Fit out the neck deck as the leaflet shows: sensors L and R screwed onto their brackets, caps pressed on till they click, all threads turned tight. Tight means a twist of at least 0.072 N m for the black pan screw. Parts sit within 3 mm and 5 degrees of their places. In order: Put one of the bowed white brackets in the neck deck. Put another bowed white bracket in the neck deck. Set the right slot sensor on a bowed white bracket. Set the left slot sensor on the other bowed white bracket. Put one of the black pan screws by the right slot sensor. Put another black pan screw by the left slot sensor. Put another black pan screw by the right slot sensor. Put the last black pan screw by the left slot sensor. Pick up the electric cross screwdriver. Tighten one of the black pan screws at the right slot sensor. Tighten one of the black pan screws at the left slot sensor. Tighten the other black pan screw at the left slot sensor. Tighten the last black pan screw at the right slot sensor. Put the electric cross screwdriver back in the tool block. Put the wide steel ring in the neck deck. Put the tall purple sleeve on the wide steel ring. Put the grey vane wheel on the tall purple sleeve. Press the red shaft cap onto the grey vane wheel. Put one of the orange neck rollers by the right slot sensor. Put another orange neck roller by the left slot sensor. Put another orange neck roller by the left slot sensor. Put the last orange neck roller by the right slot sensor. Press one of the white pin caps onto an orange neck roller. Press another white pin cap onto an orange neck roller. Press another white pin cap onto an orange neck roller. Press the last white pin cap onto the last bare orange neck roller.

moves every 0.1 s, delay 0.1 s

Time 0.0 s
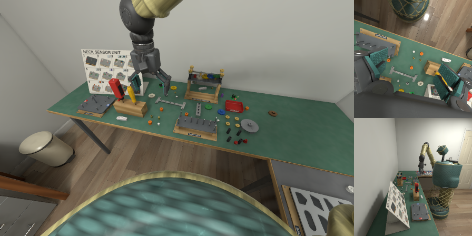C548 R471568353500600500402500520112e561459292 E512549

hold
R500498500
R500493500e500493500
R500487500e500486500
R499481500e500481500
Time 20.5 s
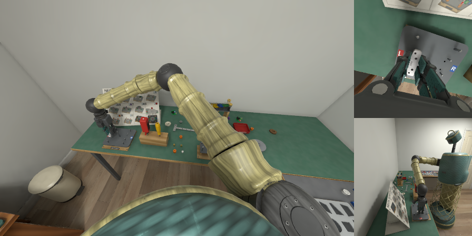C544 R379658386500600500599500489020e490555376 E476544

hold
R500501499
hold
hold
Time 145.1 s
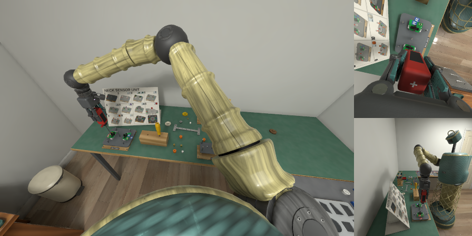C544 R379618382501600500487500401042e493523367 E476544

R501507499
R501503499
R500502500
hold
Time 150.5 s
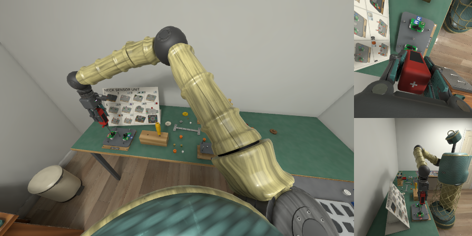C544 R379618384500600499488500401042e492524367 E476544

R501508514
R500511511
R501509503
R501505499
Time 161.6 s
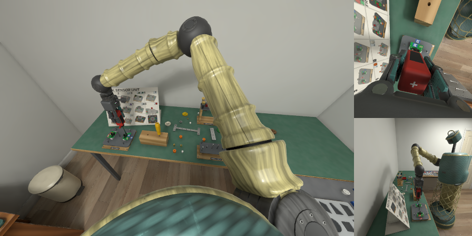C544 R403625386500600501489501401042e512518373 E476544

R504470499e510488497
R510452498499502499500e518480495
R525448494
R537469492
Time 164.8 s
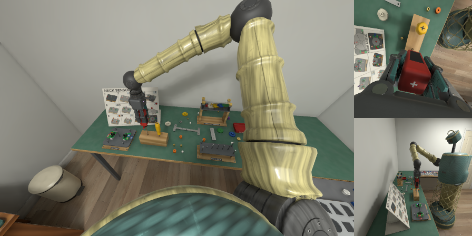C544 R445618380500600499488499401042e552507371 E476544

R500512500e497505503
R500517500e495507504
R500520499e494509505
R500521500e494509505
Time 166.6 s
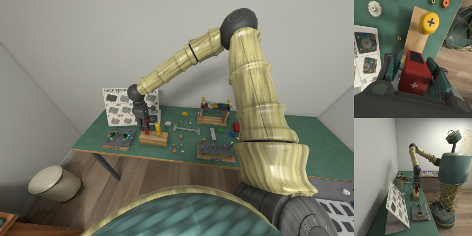C544 R445634380500600500488500401057e548513375 E476544

R500483500
R500469499e509488493
R500459500e513485491
R502452502e516483489
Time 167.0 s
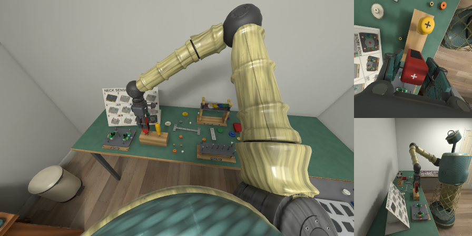C544 R445627380500600500488500401057e550510373 E476544

R507454506e520484489
R519474516500497500500e526496494
R532500526500496500500e531509501
R538518530499495499500e532517505
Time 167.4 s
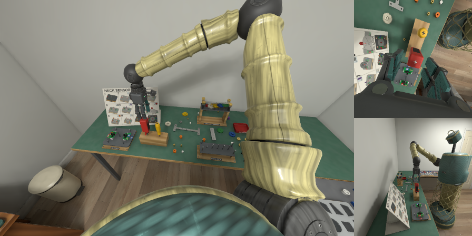C544 R449610384499600500490500401057e559505370 E476544

R538525530499495499500e529520506
R536528528500496500500e527521506
R534528527501496500500e526520505
R535529527501495500500e524520504
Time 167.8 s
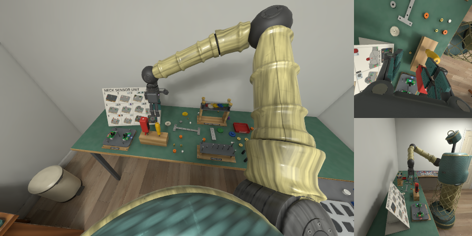C544 R465619396500600499497499400057e572513372 E476544

R535530528500495500500e523520503
R535529528500496500500e522521503
R534529527501496499500e521522503
R534529527501496499500
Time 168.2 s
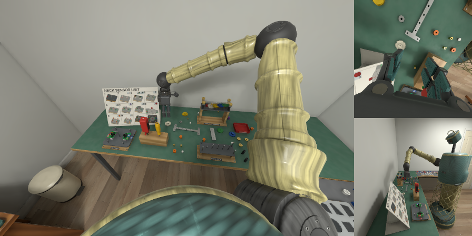C544 R480631408499600499503499400057e582522373 E476544

R534529526500496500500
R533528526500496500500
R530527524501496500500e516520501
R524526519501496500500
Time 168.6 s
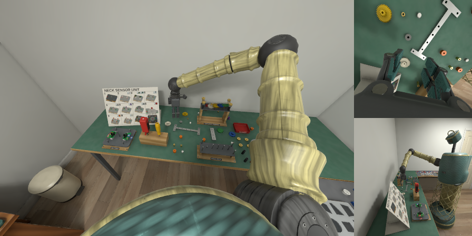C544 R494644420500600499509499400057e590531374 E476544

R520528515
R513531510
R507532506501499500500e497516506
R503526502e495514506
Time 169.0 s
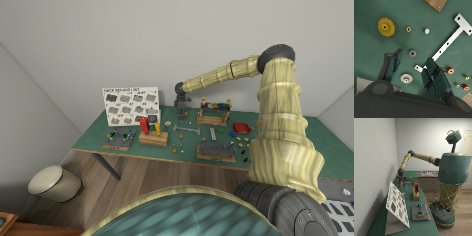C544 R503657428500600499513499401057e593538376 E476544

R501516500e496509504
R499507499
R499503499500500500500
hold
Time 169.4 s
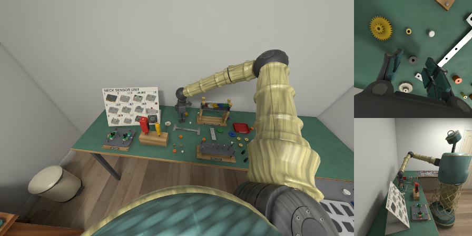C544 R504665428500600500514500401057e591542377 E476544

hold
hold
hold
hold
R499499499
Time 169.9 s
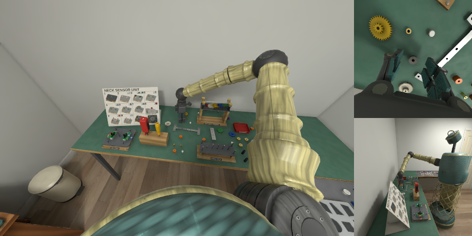C544 R504665428500600499514499401057e591542378 E476544

hold
R499499499
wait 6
R499508499500500500478
R498516499
R499517499
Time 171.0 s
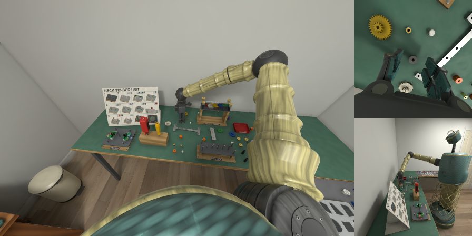C544 R503666428500600499514499401054e591543378 E476544

R499512500
R500506499501500500500
R500502499
hold
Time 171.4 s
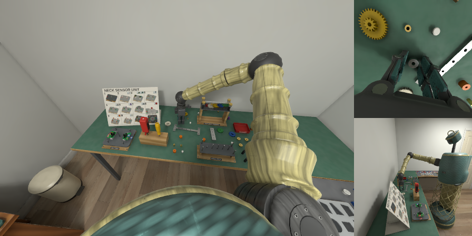C544 R503672428500600500514500401035e588545379 E476544

hold
hold
R500500499500500500465
hold
hold
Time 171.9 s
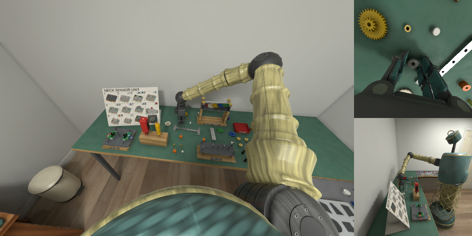C544 R503672428500600500514500401033e589545379 E476544

hold
hold
hold
R500484500e505496497
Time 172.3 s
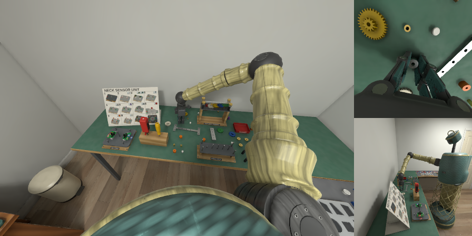C544 R503672428500600500514500401020e589545379 E476544

R499469500e508488494
R494455498e508481492
R485452495500501499500e502478493
R470462489500502499500
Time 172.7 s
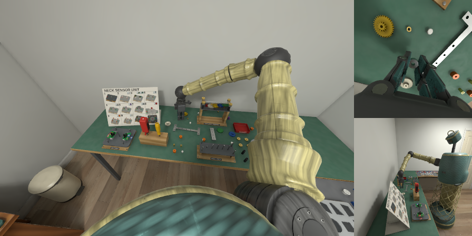C544 R502658427499600500514501401020e592540377 E476544

R457477484499503499500
R450487482499503500500e463489509
R447491481500503500500e462492509
R448493480500503500500e460493508
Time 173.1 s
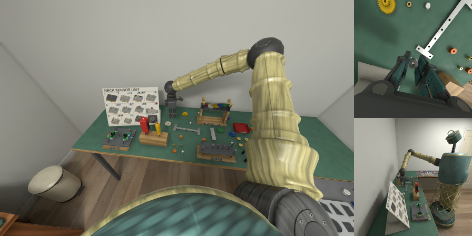C544 R484649420501600500510500400020e582533378 E476544

R448493480500503501500e459493507
R448493481500504501500e459493505
R448492481500504500500e458494504
R448492481500503500500e457495503
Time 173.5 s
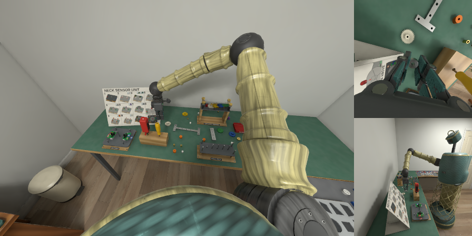C544 R462646412501600500504500400020e564529381 E476544

R448493481500503501500e457495501
R448493480500503501500e456496500
R449493481500503500500e456497498
R449492481501503500500e456498497
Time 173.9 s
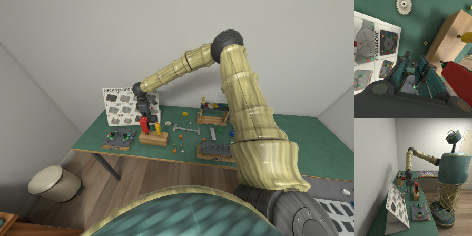C544 R440643403501600499500499400020e544527382 E476544

R448493481500504500500e456500496
R448493480500504501500e456499494
R448493480500503501500e456500492
R450493481501503500500e457502491
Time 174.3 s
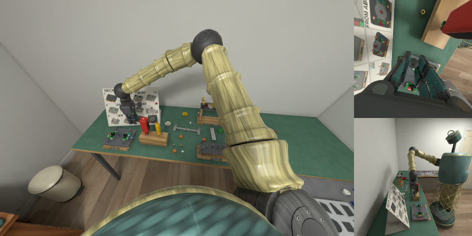C544 R418640395501600499494499400020e525527380 E476544

R452493482500503500500e459503491
R458497484500503501500e464503491
R464500487e469505492
R473508490500501501500e475510495
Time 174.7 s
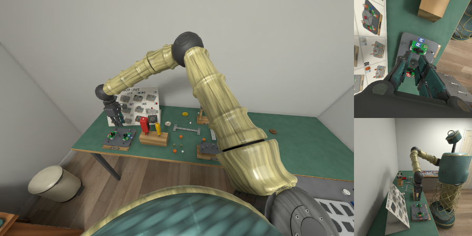C544 R398638388501600499490499400020e507528376 E476544

R481516493500502500500e480512497
R489522495e486514499
R495522498e490512500
R498515499e496509501
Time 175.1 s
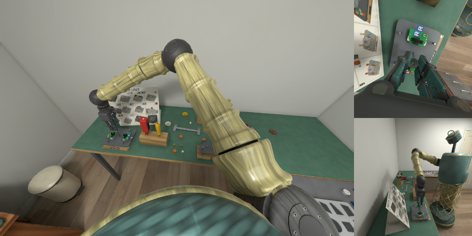C544 R391645385501600499488499401020e498533374 E476544

R500508500
R501505500
R500503500
hold
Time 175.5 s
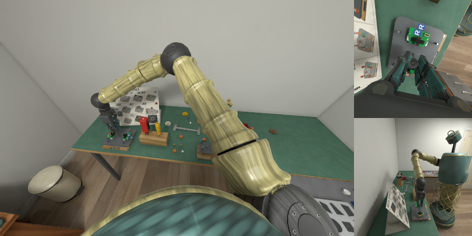C544 R391649385500600499488499401020e496536374 E476544

hold
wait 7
R501500500
hold
hold
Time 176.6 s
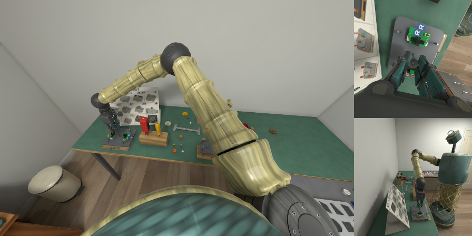C544 R391649385500600499488499401020e496536374 E476544

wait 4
R500501500
R500502499
R500503499
R500503499501500500500
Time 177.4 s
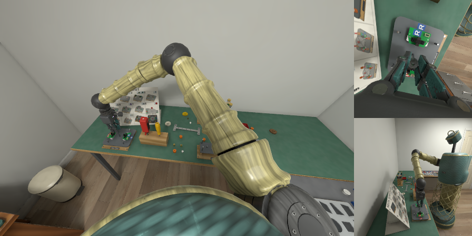C544 R391650385500600499488499401020e496536374 E476544

R500503500
R500503500
R500503500
R500504500
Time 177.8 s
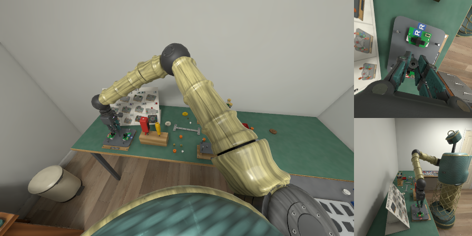C544 R391651385500600500488500401020e496536374 E476544

R500503500
hold
hold
R500507500
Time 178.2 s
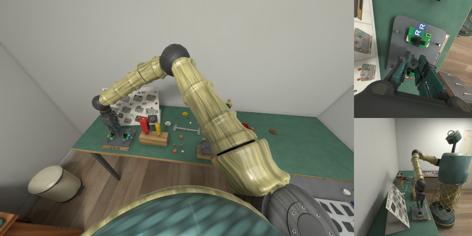C544 R391652385500600500488500401020e495537374 E476544

R500514500
R500518500e499512503
R500518499
R500518499500500501500
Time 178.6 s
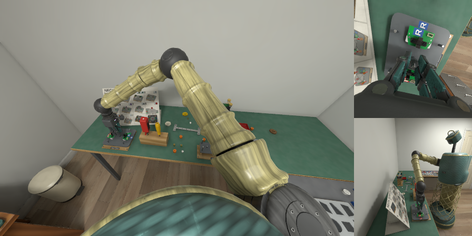C544 R391659385501600500488500401020e494540375 E476544

R500518499
R500515499
R500511500
R500505500
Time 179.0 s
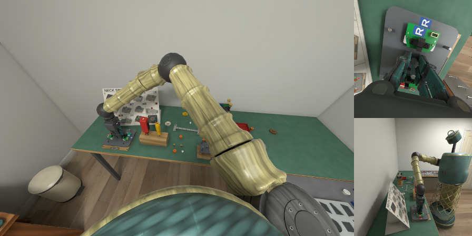C544 R391666384500600500488500401020e493545375 E476544

hold
hold
R500500500500499500510
hold
R500500500500500500500
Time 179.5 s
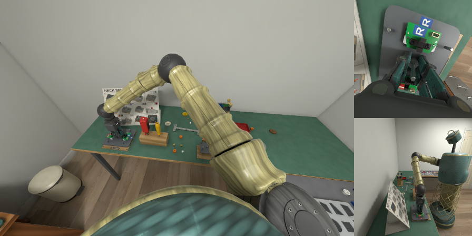C544 R391666385500600500489500401021e493545375 E476544

R500500500
R500496500
R500488500
R500475500e507487500
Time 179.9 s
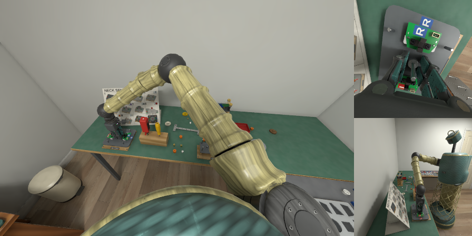C544 R391666385500600500489500401031e493545375 E476544

R500462499e510480499
R503453501500501500500e514473498
R509449504500502500500e519470498
R522457509500505499500e527473501
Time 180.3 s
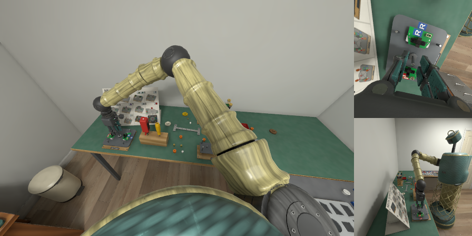C544 R391651385499600500488500401031e497537375 E476544

R536471515499508500500
R547483520499510500500
R551489521500511500500e544482505
R551491520500511499500e544487505
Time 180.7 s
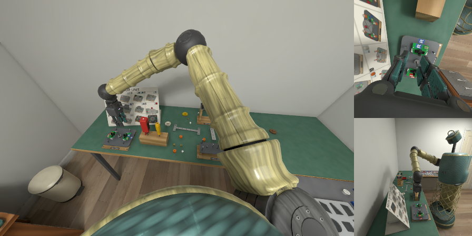C544 R405637391499600500478500402031e512525376 E476544

R550491519499511499500e544489504
R551492519499511499500e544489502
R551491519500511500500e544489500
R552491518500511499500e544489498
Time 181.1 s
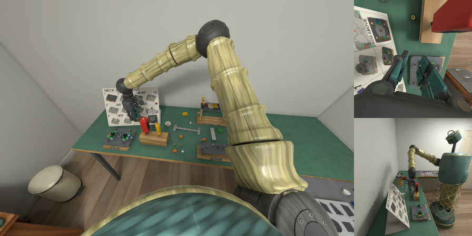C544 R427634399500600500462500407031e531520378 E476544

R552490517500511499500e544490497
R551491517500511499500e544491495
R551492517500511499500e543493494
R552491516500511499500e544493492
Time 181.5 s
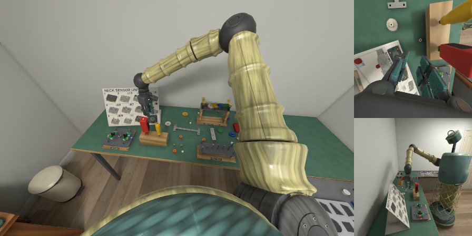C544 R449630407500600500448500415031e551516376 E476544

R552491515500511500500e544494491
R552491515500511500500e543495490
R552491515500511499500e542497489
R552491514500511499500e541499488
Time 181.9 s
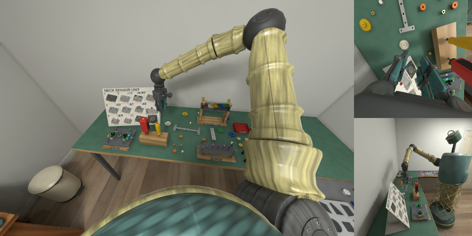C544 R472626414499600500434500425031e570513373 E476544

R552491513500511499500e541499486
R553491512500510499500e541500485
R552491512500510499500e540501484
R552491512500511499500e539502483
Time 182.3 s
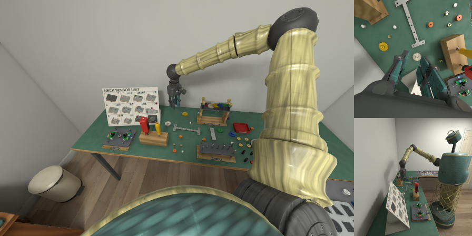C544 R494623420500600500423500436031e589513367 E476544

R553491512500511499500e538503482
R553490512500511500500e538505482
R553490511500511500500e537506481
R553491510500511499500e534507481
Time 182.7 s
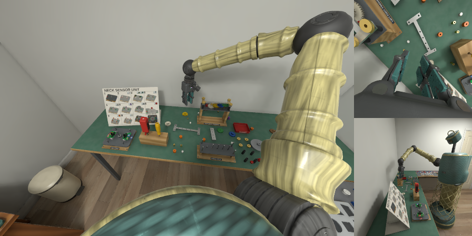C544 R517619426499600500414499449031e606515359 E476544

R553491509500511499500e533508480
R553490509500511499500e532509480
R553490508500511499500e531511480
R553491508500511499500e530512480
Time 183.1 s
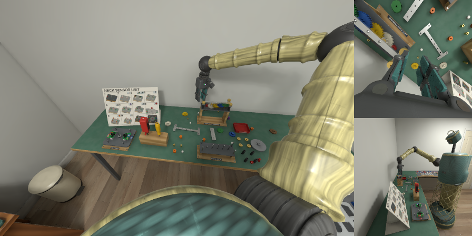C544 R540615430499600500407499464031e622519350 E476544

R553491508500511499500e528513480
R554490507500511499500e526513480
R554490507500511499500e525514480
R553490506500511499500e524515481
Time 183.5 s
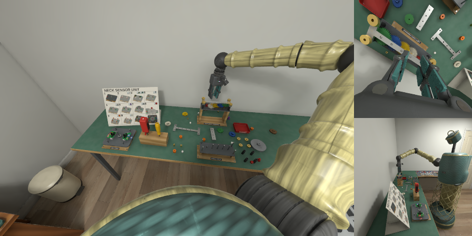C544 R563611433499600500402499480031e635525341 E476544

R554490506500511499500e522516482
R553490506500511499500e520515483
R551490505500510499500e518515484
R546493504500509498500e515514486
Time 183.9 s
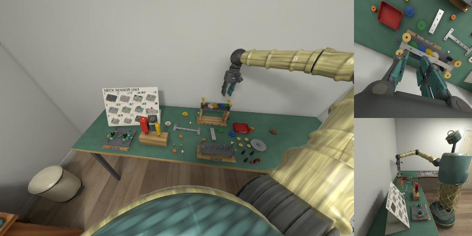C544 R586608436499600500400499496031e645533333 E476544

R539497502500508498500e511513490
R529503502500506499500e508512494
R521512501500505499500e507513496
R512516500e504511499
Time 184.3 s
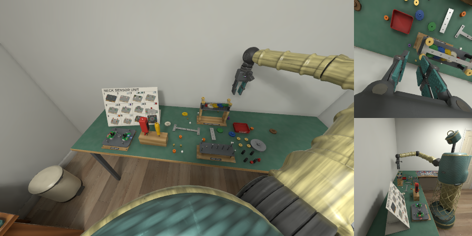C544 R603607438499600500400499508031e650539327 E476544

R504515499e502509501
R498509498
R496503497501501499500
R495499497
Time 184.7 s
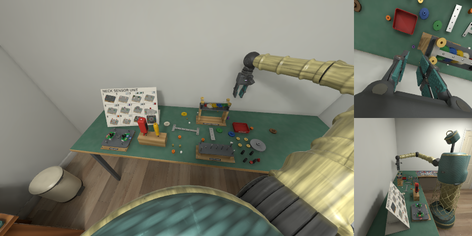C544 R605615437499600500401499511031e648542325 E476544

hold
R495498498
R496499498
hold
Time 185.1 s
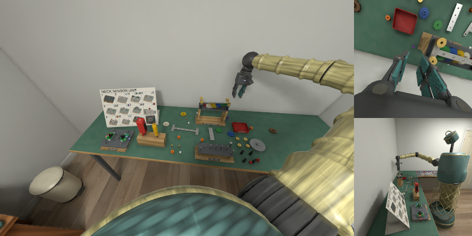C544 R602615435500600500401500511031e646541324 E476544

hold
hold
R497500499
R497501499
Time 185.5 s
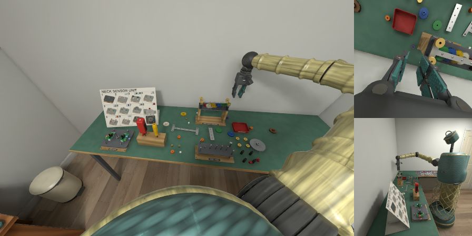C544 R602615435500600501401500511031e646541324 E476544

hold
hold
hold
R501513500500500504496
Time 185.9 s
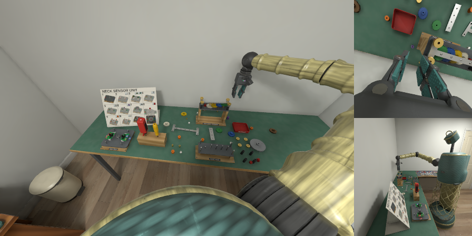C544 R602614436500600501401500511031e647541325 E476544

R502525500500500507500
R503536500500500506500e509534498
R503540501501500504500
R503543501
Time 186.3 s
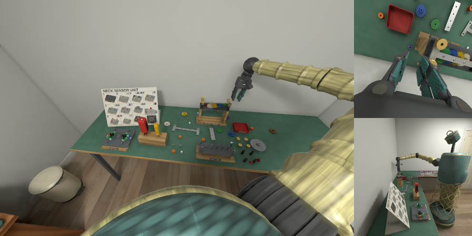C544 R605623437493600500401493511031e652549325 E476544

R502542500
R501540499e498509506
R500539498e497510508
R499539498
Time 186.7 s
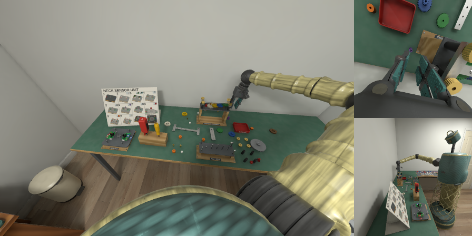C544 R606641437492600501401492511027e652554328 E476544

R499538498
R498532499
R498526498
R497517498
